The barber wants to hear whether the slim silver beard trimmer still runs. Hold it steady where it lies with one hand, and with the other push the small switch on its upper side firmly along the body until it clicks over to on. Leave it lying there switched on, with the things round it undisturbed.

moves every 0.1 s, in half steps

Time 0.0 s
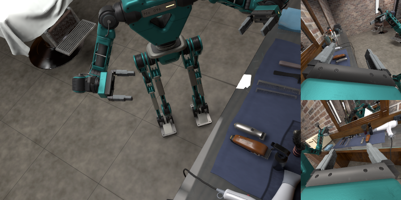C555 R434731423599511490488522403094e374779479 L553725464434507425434542562094e569770556

R500500500500500500460 L500500500500500500460
R514506497501502503460 L500506490503498499460
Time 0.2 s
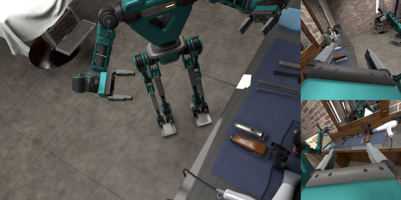C555 R435732423599511490487522403094e374779479 L553725464434507425434542562094e569770556

R535514495500504507460 L500516476507496500460
R557524491500506510500 L501526460513494499500
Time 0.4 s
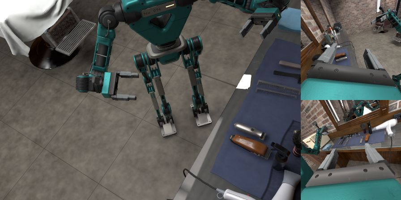C555 R440734422598515488485522404080e375779478 L553727460435510424433540563080e570769555

R576534489498508513460 L501536445518492498460
R587538487499510516500 L500540437520492499460
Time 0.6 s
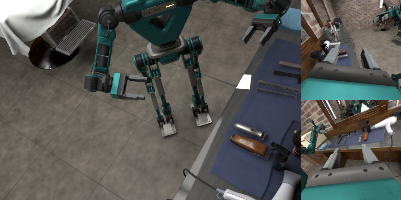C555 R449738421597520485481520404062e377779477 L552731454438516423431535563062e573766554

R590540486499510516500e536506483 L501542435522490500460
R590540486499510516500e544506482 L500544437523490499460
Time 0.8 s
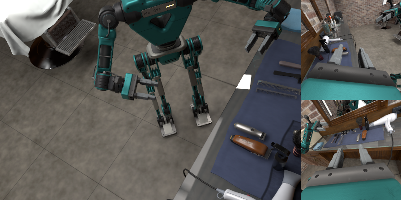C555 R459742419595526481476519405044e381780476 L552736446440522423429530564044e577763552

R590540486500512517500e545502480 L499542438521490498460
R588540485500512517500e546500479 L499542438520490499461
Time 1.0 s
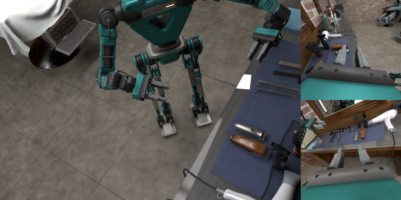C555 R468746418592532477471517406044e386780473 L552740440443529423427526564026e581758549

R586542484499510516500e551500479 L499542438520490499500
R586542484499510516500e556498478 L499544438521490498500
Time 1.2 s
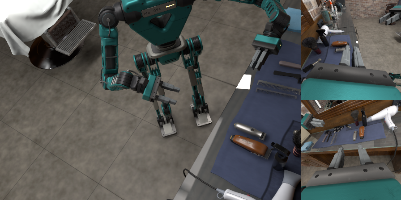C555 R478751416589537474467515407044e391780471 L552745433446535424425521563008e584753545

R587542483500510517500e561496479 L496544439521488498500
R587544483500512517500e564494481 L496544439520488499500
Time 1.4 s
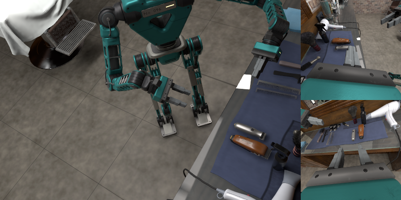C555 R488756414585543471462512408044e398780469 L551750426449542425423517561000e585751539

R586544481499512516500e566492485 L493544439520490499500
R586544481497510518500e568490486 L492544441522490500500
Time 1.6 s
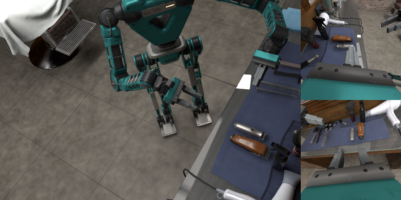C555 R497760412581548467458509410044e405779467 L551755420452548426421512560000e584752531

R584546480500510517500e570486487 L489544442522490500500
R582548479500510517500e570482490 L488546443521490498500
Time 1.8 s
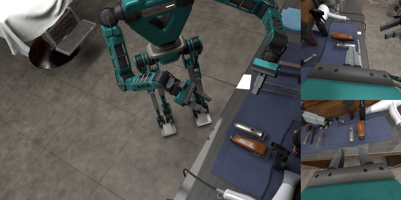C555 R506765410577553464454507411044e412778465 L549760413454554429419507558000e582754524

R580548475499510516500 L485546444521490498500
R575546476499510516500 L485544448518492498500
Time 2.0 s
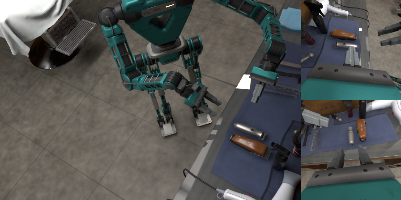C555 R515771407572557461451503413044e420775464 L548765407457560432417503555000e580755516

R565544477500510514500e549468482 L485540455516492499500
R550536481500508510500e527466475 L487532466513494499500
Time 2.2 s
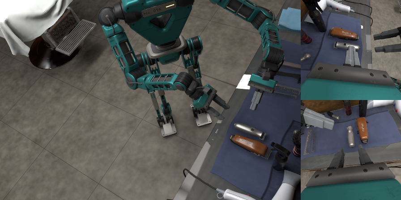C555 R522775405568561459448500415044e426772463 L546769403459563434415501553000e577756510

R534528482e511472476 L488522475
R521520488e506482485 L491514484
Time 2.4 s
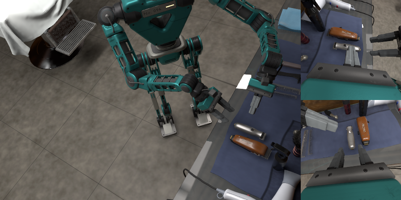C555 R525778403567562458447500415044e427768460 L545772400460565435415500553000e575756507

R512512494 L496508492
R505506496 L498504496
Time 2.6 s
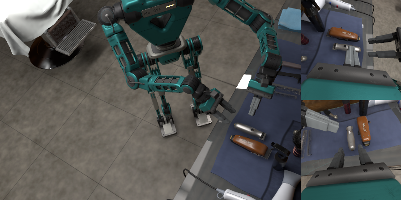C555 R526779402567562458447500415044e428767459 L545772399460565435415500553000e574756506

hold
L500500500
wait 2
